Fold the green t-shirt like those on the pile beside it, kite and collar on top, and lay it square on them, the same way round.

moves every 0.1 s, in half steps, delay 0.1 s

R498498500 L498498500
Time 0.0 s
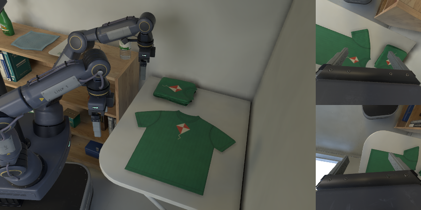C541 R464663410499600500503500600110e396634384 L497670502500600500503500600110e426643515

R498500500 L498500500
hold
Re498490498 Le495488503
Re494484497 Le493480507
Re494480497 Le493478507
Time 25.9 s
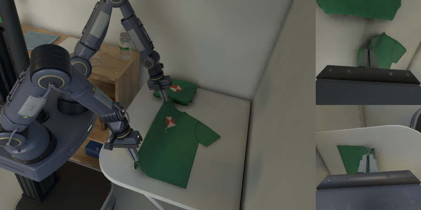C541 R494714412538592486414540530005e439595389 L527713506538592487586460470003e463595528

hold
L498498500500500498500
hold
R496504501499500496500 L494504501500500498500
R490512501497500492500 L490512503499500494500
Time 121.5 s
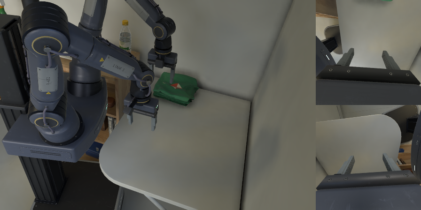C541 R497674419505600504406503534078e443568384 L516663479504600501594497467078e457565515

R484480462493500507500 L494472457
R489484471495500506500 L495478467500500504500
R494490483 L498488482
hold
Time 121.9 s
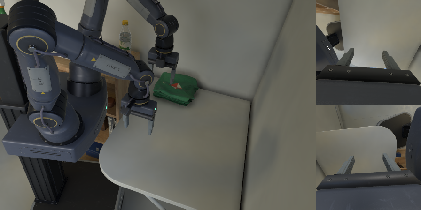C541 R495670411500600500406500534078e437567382 L515658470501600501594500467078e458565512

hold
R498500502
L498498502
hold
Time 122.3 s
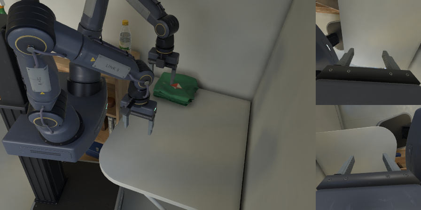C541 R495670411500600500406500534078e437567382 L515658470500600501594500467078e458565511

L498498502
hold
hold
hold
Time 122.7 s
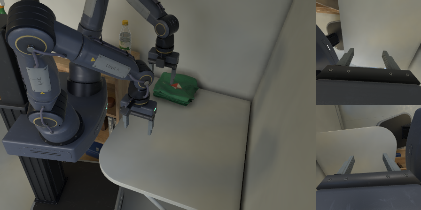C541 R495670411500600500406500534078e437567382 L515657470500600501594500467078e458565512

hold
hold
hold
hold
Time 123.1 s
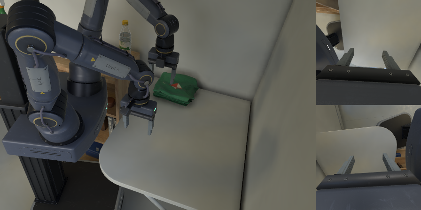C541 R495670411500600500406500534078e437567382 L515657470500600501594500467078e458565512

done
